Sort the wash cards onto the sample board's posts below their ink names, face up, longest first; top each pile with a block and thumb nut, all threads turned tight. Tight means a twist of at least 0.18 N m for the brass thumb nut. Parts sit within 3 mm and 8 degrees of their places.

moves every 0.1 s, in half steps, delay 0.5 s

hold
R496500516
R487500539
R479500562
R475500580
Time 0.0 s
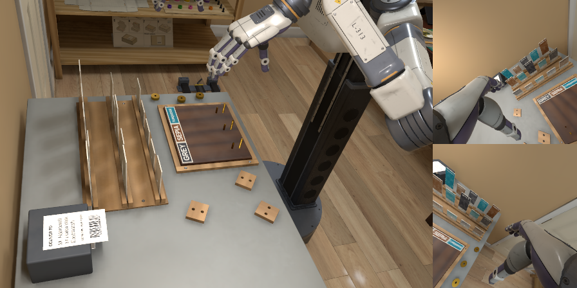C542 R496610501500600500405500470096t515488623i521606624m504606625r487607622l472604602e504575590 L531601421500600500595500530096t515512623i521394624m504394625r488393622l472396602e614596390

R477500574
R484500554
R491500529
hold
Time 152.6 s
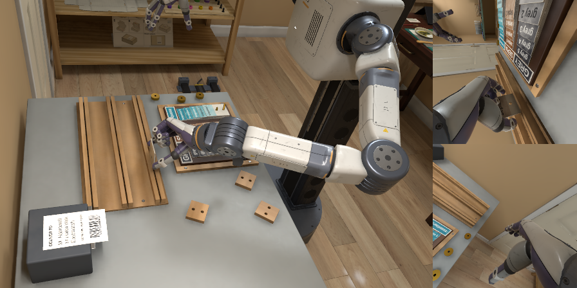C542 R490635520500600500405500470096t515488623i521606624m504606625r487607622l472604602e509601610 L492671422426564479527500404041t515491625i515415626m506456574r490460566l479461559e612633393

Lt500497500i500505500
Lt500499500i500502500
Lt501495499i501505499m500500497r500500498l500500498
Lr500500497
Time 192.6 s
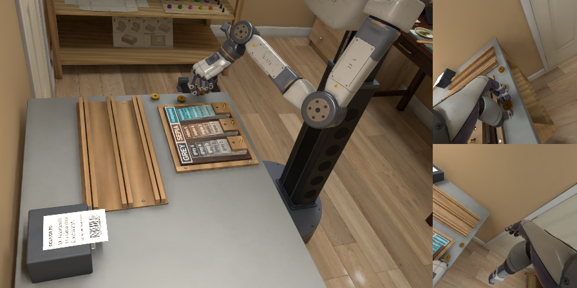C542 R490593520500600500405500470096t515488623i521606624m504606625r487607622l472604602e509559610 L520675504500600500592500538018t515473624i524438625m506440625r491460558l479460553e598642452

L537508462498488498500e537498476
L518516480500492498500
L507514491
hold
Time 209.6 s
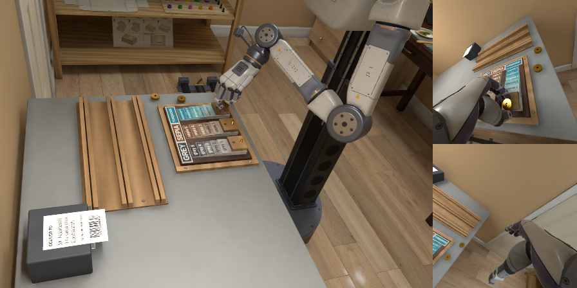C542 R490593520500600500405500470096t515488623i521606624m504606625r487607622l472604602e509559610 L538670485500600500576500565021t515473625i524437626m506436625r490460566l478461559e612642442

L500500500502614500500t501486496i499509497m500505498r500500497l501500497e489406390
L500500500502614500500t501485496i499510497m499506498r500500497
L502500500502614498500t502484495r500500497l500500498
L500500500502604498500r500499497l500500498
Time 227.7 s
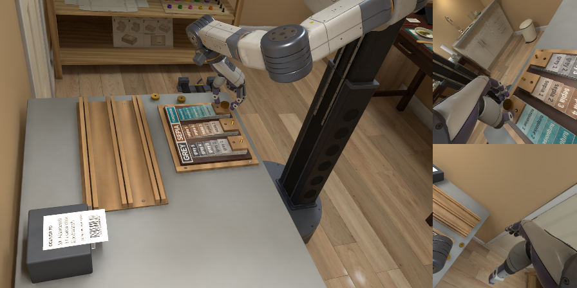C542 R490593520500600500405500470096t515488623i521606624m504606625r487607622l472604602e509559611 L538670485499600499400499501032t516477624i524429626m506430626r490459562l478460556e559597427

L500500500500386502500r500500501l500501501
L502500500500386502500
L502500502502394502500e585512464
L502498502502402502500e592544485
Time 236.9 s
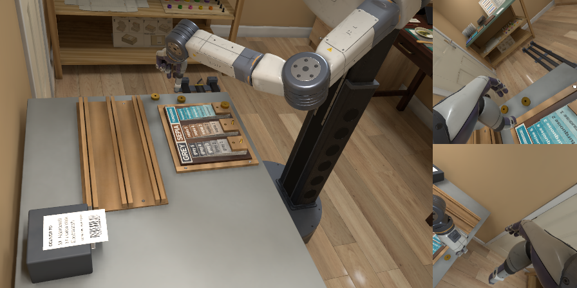C542 R490593520500600500405500470096t515488623i521606624m504606625r487607622l472604602e509559610 L496664493501600500534499406055t515488624i524418625m506418626r490460566l478460560e568606424

L498506502
L500500500500500502500
hold
hold
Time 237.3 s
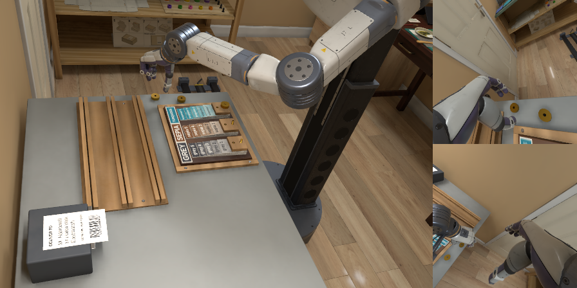C542 R490593521500600500405500470096t515488623i521606624m504606625r487607622l472604602e509559610 L485669496500600500572500430055t515488624i524418625m506418626r490460566l478460560e566610429

hold
hold
L500502500
hold
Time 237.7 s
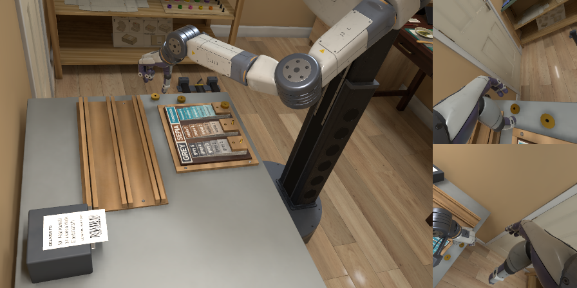C542 R490593520500600500405500470096t515488623i521606624m504606625r487607622l472604602e509559610 L485670496500600500575500433055t515488624i524418625m506418626r490460566l478460560e566610430

L500502500
hold
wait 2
L500512500t500495500i500505500m500505500
L500524498500498498500
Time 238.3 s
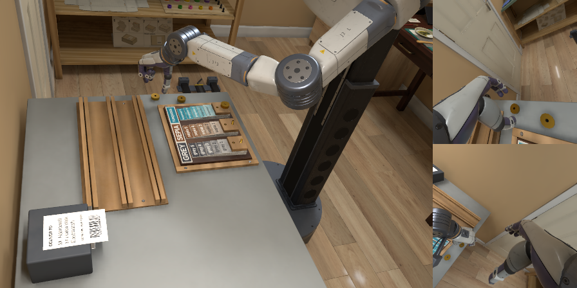C542 R490593520500600500405500470096t515488623i521606624m504606625r487607622l472604602e509559610 L485670496499600500575501433055t515488624i524418625m506418626r490460566l478460560e567610430

L500532496t500495500i500505500m500506500
L500532498t500496500i500505500m500506500
L500530498t500496500i500505500m500506500
L500524498t500496500i500504500m500506500
L500516498t500496500i500504500m500506500
L500512500t500495500i500504500m500506500
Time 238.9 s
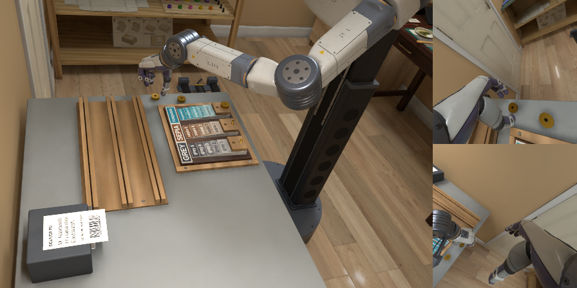C542 R490593520500600500405500470096t515488623i521606624m504606625r487607622l472604602e509559610 L485674496500600500575500434045t515484625i524423625m506423626r490460566l478460560e567612431

Lt500495500i500504500m501506500
Lt500495500i500504500m501506500
L502500502t500495499i500504500m500506499
Lt500495500i500504500m500502499
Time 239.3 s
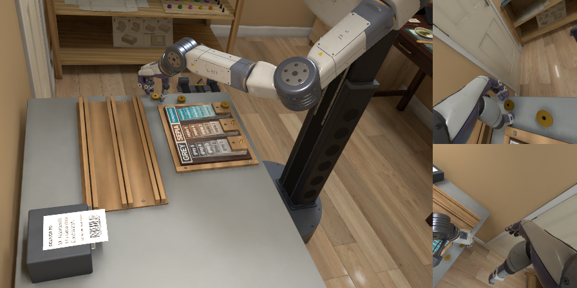C542 R490593520500600500405500470096t515488623i521606624m504606625r487607622l472604602e509559610 L485679495500600500575500434035t515479625i524428625m506430626r490460566l478460560e567613432

Lt499500500i500504500
Li500504500
Li500505500
Lt501492498i500501499m500503499
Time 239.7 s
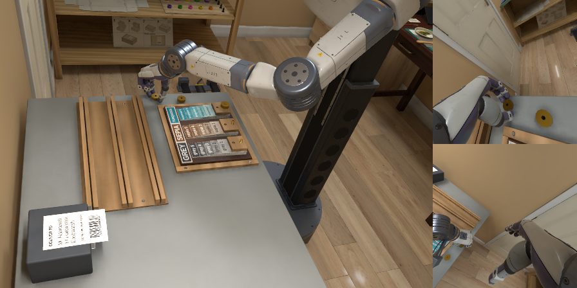C542 R490593520500600500405500470096t515488623i521606624m504606625r487607622l472604602e509559610 L485680496500600500575500434023t515474625i524434625m507438626r490460566l478460560e568614433

Lt502486497i499502499m499505498r500500497l500500498
Lt501488498i499501499m499504499l501500497
L500498500t501489498i499504499m500505498r500500497
L500480498500496500500r500500497l501499498
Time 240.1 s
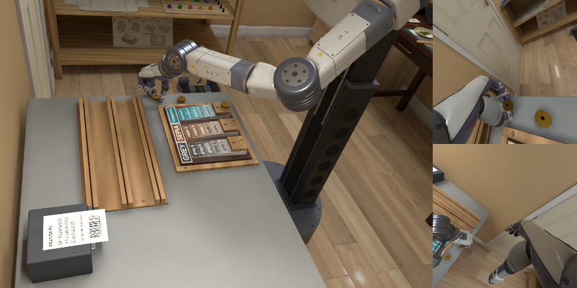C542 R490593520500600500405500470096t515488623i521606624m504606625r487607622l472604602e509559610 L485680496500600500575500434022t515475625i524438626m507438625r490460566l478460560e568614433

L504460496498492500500r500500497l501500498e502484480
L528444485498476500500r500500497l500500498e523486458
L558442472500460500500
L581450459500446500500t501489497i499506498m499506498r500499497l500500498
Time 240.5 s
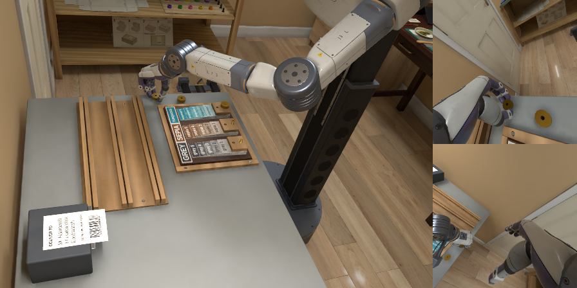C542 R490593520500600500405500470096t515488623i521606624m504606625r487607622l472604602e509559610 L485680496500600500575500434019t515471624i524436625m506438626r490460563l479460557e568614433

L594462453500438500500t501487496m499507497l500499498
L596474451500434500500t501486496i499507498r500499498l500499498
L596480453500432500500m500507497l500499498
L594488455500432500500r500499499
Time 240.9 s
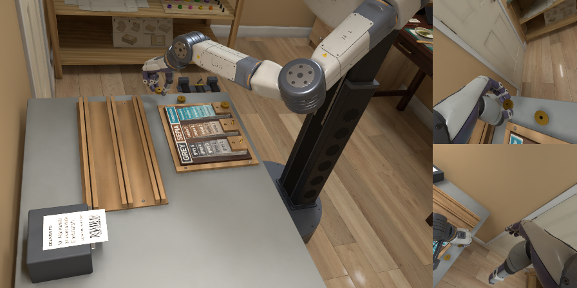C542 R489593521500600500405500470096t515488623i521606624m504606625r487607622l472604602e509559611 L491670493500600500585500447019t515472625i524436625m507438625r490460560l479460554e573612425

L594492453498432498500l500499499
L598496451498432498500
L600500451498436498500r499499499e563516495
L592506454498444498500e559510493
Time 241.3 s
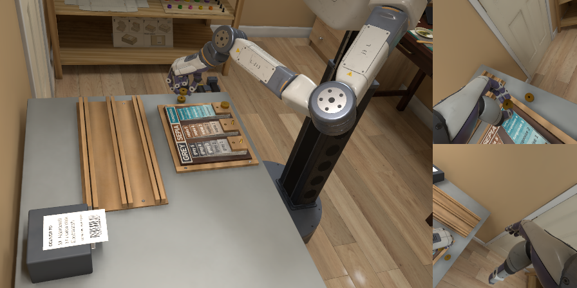C542 R490593520500600500405500470096t515488623i521606624m504606625r487607622l472604602e509559611 L510664483499600500600501491018t515471624i524437625m506438625r490459557l478459552e590618417

L579512461498454498500e553508494
L556516472500468498500
L534518484498482498500
L515512494498492498500t500488497i499506498m500506498r500499500
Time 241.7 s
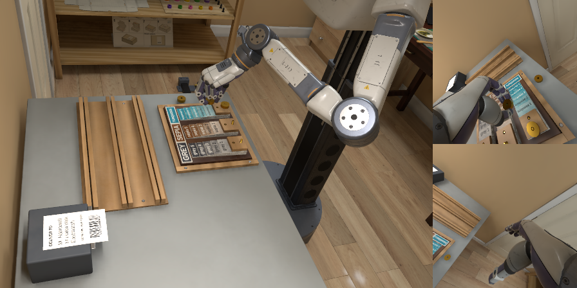C542 R490593520500600500405500470096t515488623i521606624m504606625r487607622l472604602e509559611 L530662472499600500593501537018t515471624i524437625m506438625r490458556l478458551e604623415

L504506498t500491497i499505498m500505498
L500502500t500491498
Li499505499
Li499504499
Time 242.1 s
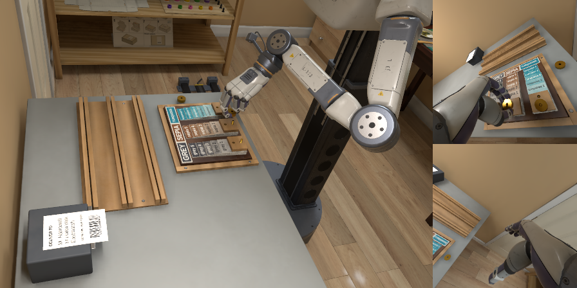C542 R490593520500600500405500470096t515488623i521606624m504606625r487607622l472604602e509559611 L542664466499600500581501559018t515471624i524437625m506438625r490458556l478458551e614624414

L502504502
L502508502
L502512502
L502512500
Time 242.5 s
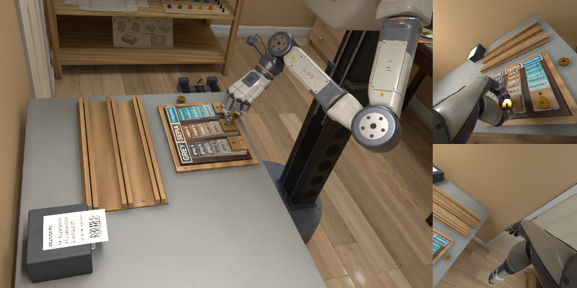C542 R490593520500600500405500470096t515488623i521606624m504606625r487607622l472604602e509559611 L543665466500600499580501560019t515472624i524437625m506438625r490457556l478458551e614624415

L502512500
L500512500
L500512500
L500500500t501488497i499505499
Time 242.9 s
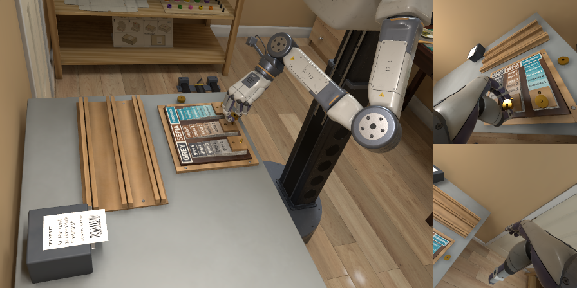C542 R490593520500600500405500470096t515488623i521606624m504606625r487607622l472604602e509559611 L543667466500600499580500560019t515472625i524437625m506438625r490457556l478458551e614624415

Lt501486497m500505499
Lt501486496i499506498
Li499506498m500506498
hold
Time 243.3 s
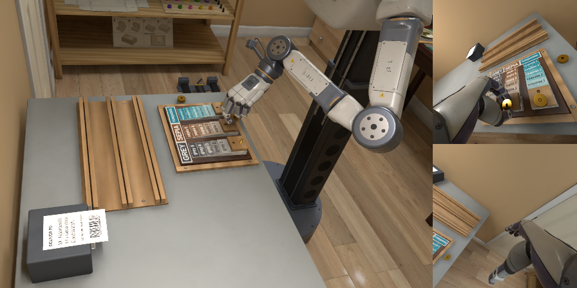C542 R490593521500600500405500470096t515488623i521606624m504606625r487607622l472604602e509559610 L543668466499600499580501560019t515472625i524438625m506439625r490457556l478458551e615625415

hold
hold
hold
L500502500
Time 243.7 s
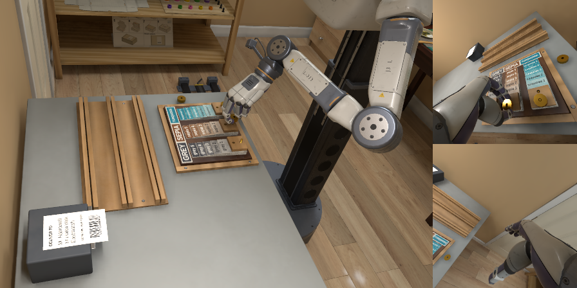C542 R490593520500600500405500470096t515488623i521606624m504606625r487607622l472604602e509559611 L543668466500600499580500560019t515471624i524437625m506438625r490457556l478458551e615625415

L500500500t501486496i499507498m500507497
L498498500
hold
L500498502
L504496502
hold
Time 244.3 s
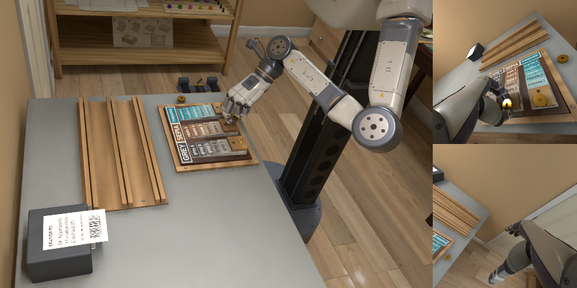C542 R490593521500600500405500470096t515488623i521606624m504606625r487607622l472604602e509559611 L544668466500600499580501560018t515471624i524437625m506438625r490457556l478458551e615625415

L502500498
L500502500
L500504500
hold
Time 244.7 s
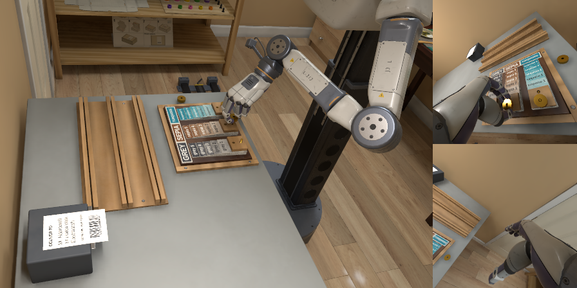C542 R490593520500600500405500470096t515488623i521606624m504606625r487607622l472604602e509559611 L543668466500600499580500560018t515471624i524437625m506438625r490457556l478458551e615625415

L500502500
L500502500
L500504500
hold
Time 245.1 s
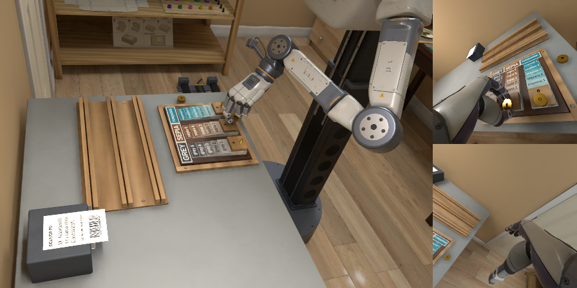C542 R490593520500600500405500470096t515488623i521606624m504606625r487607622l472604602e509559611 L544668466500600499580501560018t515471624i524437625m506438625r490457556l478458551e615625415

L498502498
L500500498
L500498498
L500500498
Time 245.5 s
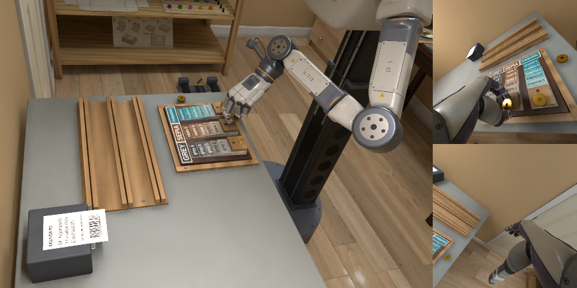C542 R490593521500600500405500470096t515488623i521606624m504606625r487607622l472604602e509559611 L544668466500600499580501560018t515471624i524437625m506438625r490457556l478458551e615625415

hold
L500502500
L500504500
hold
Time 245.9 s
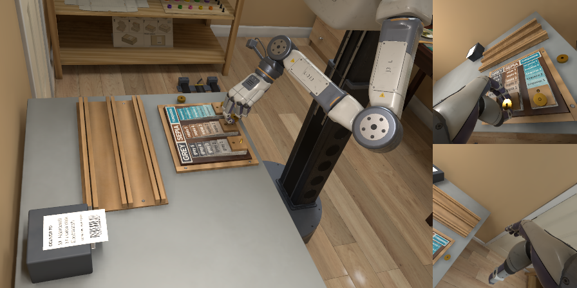C542 R490593521500600500405500470096t515488623i521606624m504606625r487607622l472604602e509559611 L544668466500600499580500560018t515471624i524438625m506438625r490457556l478458551e615625415

hold
L498502498
L496500498t502486496i498507498
hold
L496498500
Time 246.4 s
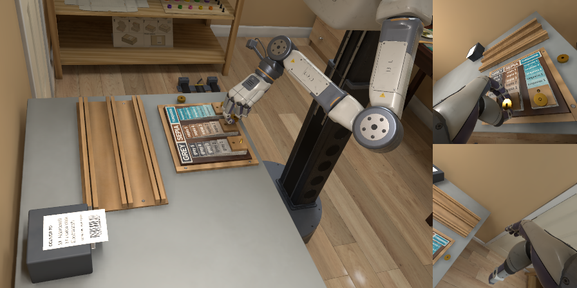C542 R490593521500600500405500470096t515488623i521606624m504606625r487607622l472604602e509559611 L544668466500600499580501560018t515471624i524438625m506438625r490457556l478458551e615625415

L498496502
hold
L502500500
L502502500
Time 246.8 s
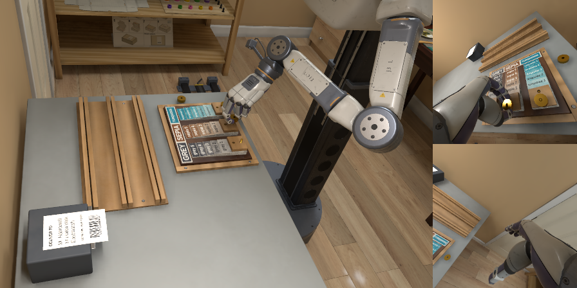C542 R490593521500600500405500470096t515488623i521606624m504606625r487607622l472604602e509559611 L543668466500600499580500560019t515472624i524437625m506439625r490457556l478458551e615625415

L500504500
hold
L500504500
hold
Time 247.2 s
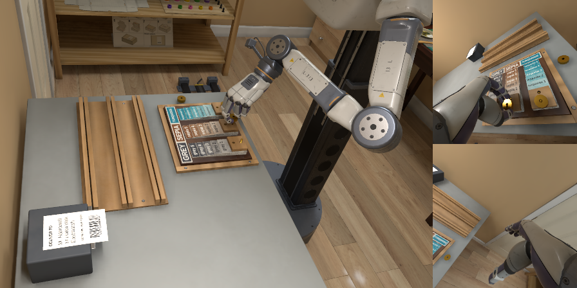C542 R490593521500600500405500470096t515488623i521606624m504606625r487607622l472604602e509559611 L543668466500600499580501560019t515472624i523437625m506439625r490457556l478458551e615625415

L500500502
L500498502
hold
L500502500
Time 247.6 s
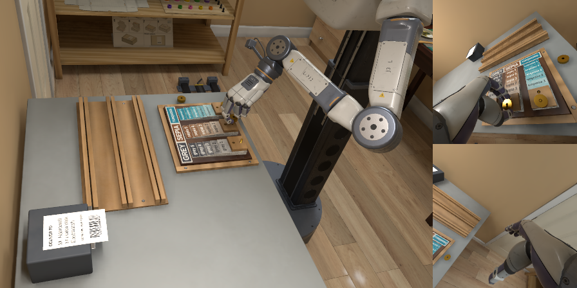C542 R490593520500600500405500470096t515488623i521606624m504606625r487607622l472604602e509559611 L543668466500600499580501560019t515472624i523437625m506439625r490457556l478458551e615625415

hold
L502504500
hold
L502502500
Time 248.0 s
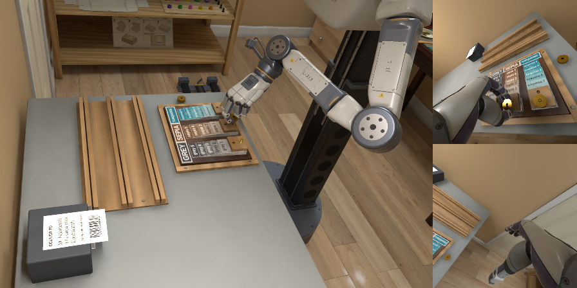C542 R490593520500600500405500470096t515488623i521606624m504606625r487607622l472604602e509559611 L543668466500600499580500560019t515472624i523437625m506439625r490457556l478458551e615625416

L504500502
hold
L504498502
L504496500
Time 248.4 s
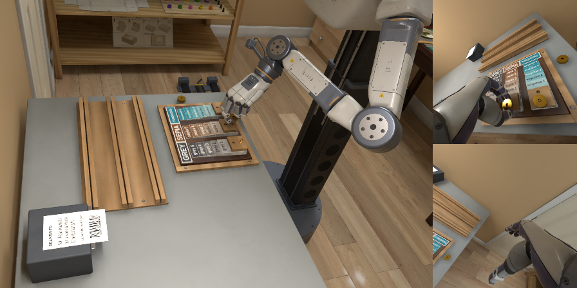C542 R490593521500600500405500470096t515488623i521606624m504606625r487607622l472604602e509559611 L543668466500600499580501560018t516471624i523437625m506439625r490457556l478458551e615625416

L502498500
L498498498
L498496496t500486496m500506498
L498498496
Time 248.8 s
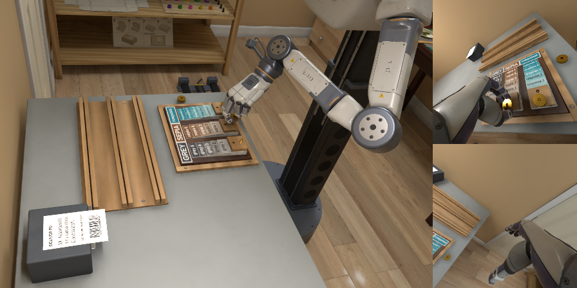C542 R490593520500600500405500470096t515488623i521606624m504606625r487607622l472604602e509559611 L544668467500600499580500560019t516471624i523437625m506439625r490457556l478458551e615625416

L500500500
L500502502
L500502500
L500504500
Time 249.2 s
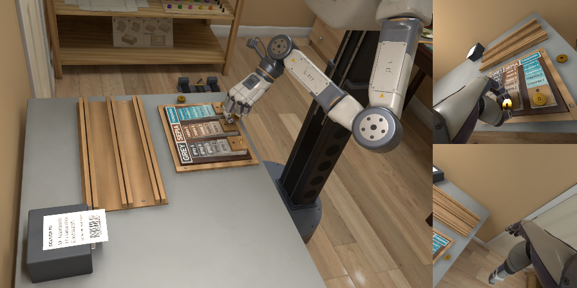C542 R490593520500600500405500470096t515488623i521606624m504606625r487607622l472604602e509559611 L544667466500600499580500560019t515471624i523437625m506438625r490457556l478458551e615625415

hold
L500504500
hold
L502502500
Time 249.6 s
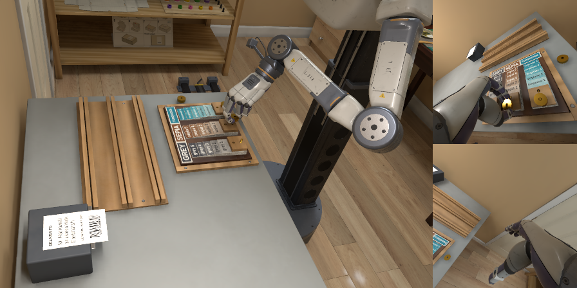C542 R490593520500600500405500470096t515488623i521606624m504606625r487607622l472604602e509559611 L544668466500600499580500560019t515471624i523437625m506438625r490457556l478458551e615625415

L502502502
L502500498
hold
L500498496
L498496498
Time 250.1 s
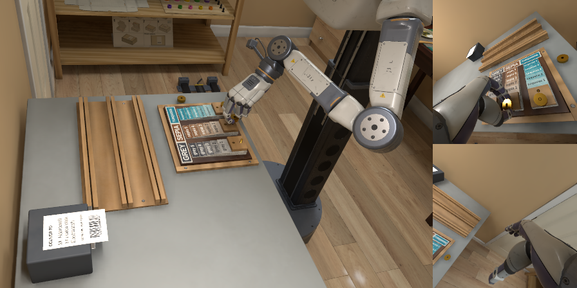C542 R490593521500600500405500470096t515488623i521606624m504606625r487607622l472604602e509559611 L544668466500600499580501560019t515471624i523437625m506438625r490457556l478458551e616625416

L496498498
hold
L498502500
L500502500
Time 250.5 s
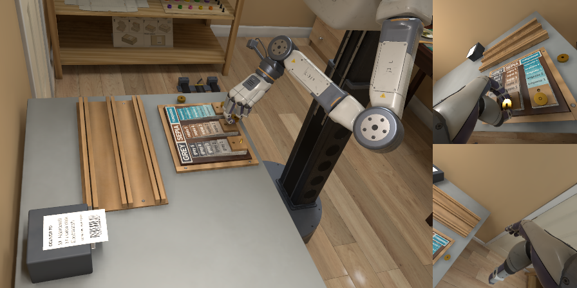C542 R490593520500600500405500470096t515488623i521606624m504606625r487607622l472604602e509559611 L544668466500600499580500560019t515471624i523437625m507438625r490457556l478458551e616625415

L500502500
L500502498
L500504500
hold
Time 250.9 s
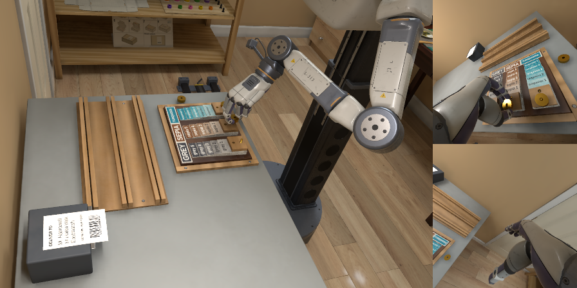C542 R490593520500600500405500470096t515488623i521606624m504606625r487607622l472604602e509559611 L544668466500600499580500560019t515471624i523437625m507438625r490457556l478458551e616625415

L502504500
hold
L502502498
Lt502488497i499507498
